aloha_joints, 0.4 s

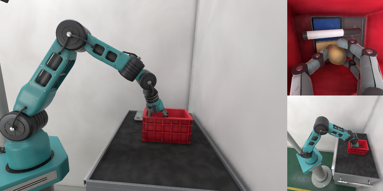R joints 36 28 99 -16 31 17, 513 -265 82, 41 -1 -91, 68 -67 32, 23, tips 0 -17 121, 19 11 121, 0 21 123, -19 14 122. Camera 25 -715 350, 63 75 -21, 77 -64 2
[0.625, 0.494, 1.726, -0.277, 0.544, 0.294, 0.22, 0.000, -0.017, 0.121, 0.019, 0.011, 0.121, 0.000, 0.021, 0.123, -0.019, 0.014, 0.122]

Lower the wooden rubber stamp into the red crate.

[0.625, 0.496, 1.726, -0.276, 0.543, 0.294, 0.33, 0.000, -0.024, 0.121, 0.019, 0.019, 0.122, 0.000, 0.028, 0.123, -0.019, 0.021, 0.122]
